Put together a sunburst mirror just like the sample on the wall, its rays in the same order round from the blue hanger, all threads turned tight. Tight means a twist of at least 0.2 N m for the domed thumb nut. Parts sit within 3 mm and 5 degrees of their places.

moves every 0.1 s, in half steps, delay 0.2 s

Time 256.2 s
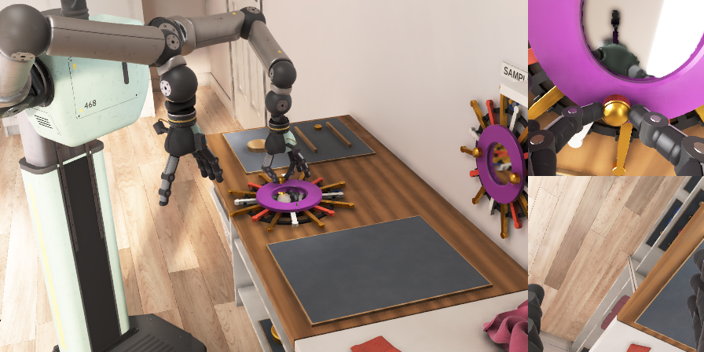C526 R449671591500600499565501576126t500425645i523574647m500574647r477574647e382576564 L502728714500600500411500454020t500520644i523422645m500483646r477422645e483627778

hold
Lt500485495m500522491
Lt500501500m500501500
L500494500m500499500
L498494500500496498500
L498492500500476500500t500500499
L498492500500452500500m500499500
L498494500500424500500t500504500i500498499m500495500r500498499
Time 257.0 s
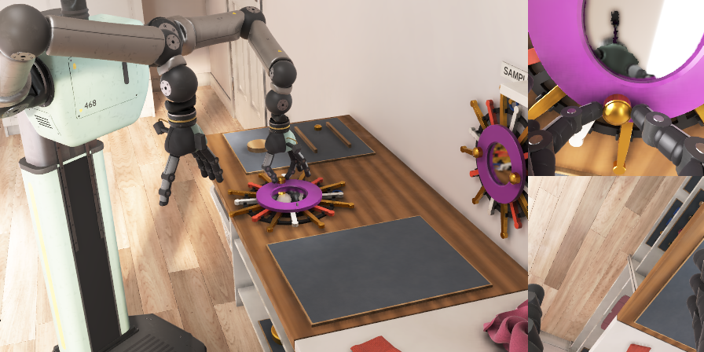C526 R449671592500600499565501576126t500425645i523574647m500574647r477574647e382576564 L502727714500600500412500453024t500523645i523422645m500481647r477422645e483627778

L496496501500400500500t500507500i500487493m500493500r500487493
L496498501498390500500i500484491r500482489
L496498501498388500500t500504500i500485491m500496500r500482488
L496498501500388502500i500487491r500487491
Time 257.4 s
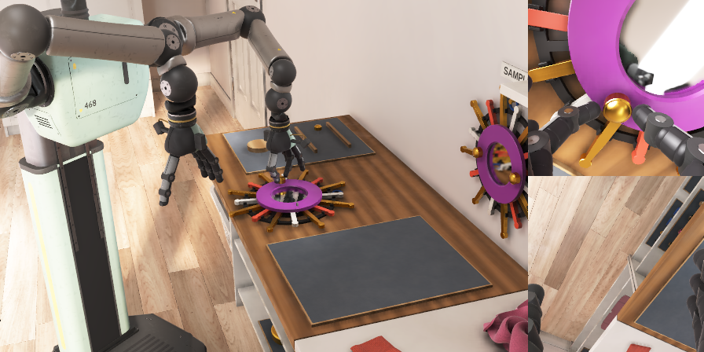C526 R449671591500600499565501576126t500425645i523574647m500574647r477574647e382576564 L502726714500600500449501414030t500525644i523420644m500477646r477419644e483627778

L496498499500386502500i500490492r500492493
L498498498498388500500i500493494r500495496
L498498500498388500500
L496498501500386502500i500496496
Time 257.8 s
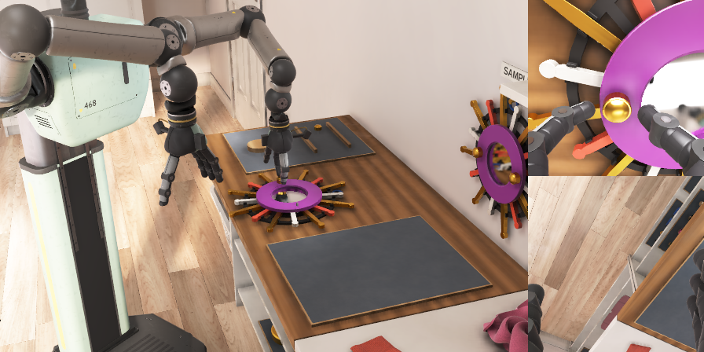C526 R449671592500600499565501576126t500425645i523574647m500574647r477574647e382576564 L502726714500600500530500405038t500529645i523401633m500474646r477400632e483627778

L496498499500386502500i500496496
L498498498500388500500
L498498500500386500500
L496498499498388502500
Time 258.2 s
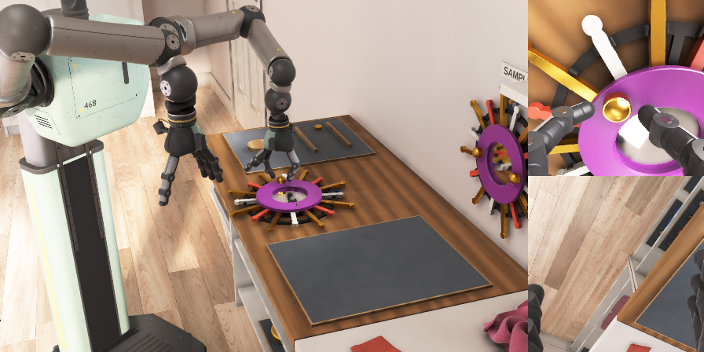C526 R448671592500600499565501576126t500425645i523574647m500574647r477574647e382576564 L502726714500600500586500449038t500529645i523401632m500473646r477398629e483627778

L496496499498388502500
L498496500500388500500
L498498500500386500500
L498498498500388502500
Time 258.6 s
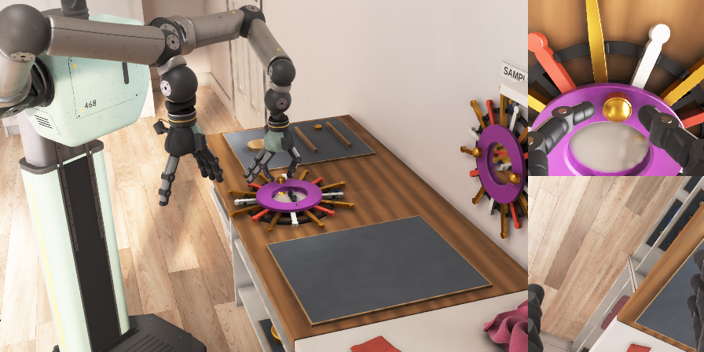C526 R449671591500600499565501576126t500425645i523574647m500574647r477574647e382576564 L502726714500600500592500540038t500529645i523401632m500473646r477398629e483626778

L500498498500388502500
L500498498498388500500
L498498500498388500500
L498496500500386500500
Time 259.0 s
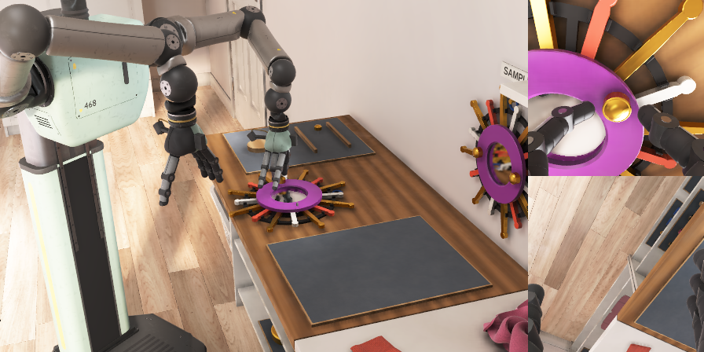C526 R449671591500600499565501576126t500425645i523574647m500574647r477574647e382576564 L502726713500600501530499595038t500529645i523401632m500473646r477398629e483627778

L498498500500388502500
L498498500498388502500
L498498500498386500500
L498498500500388500500
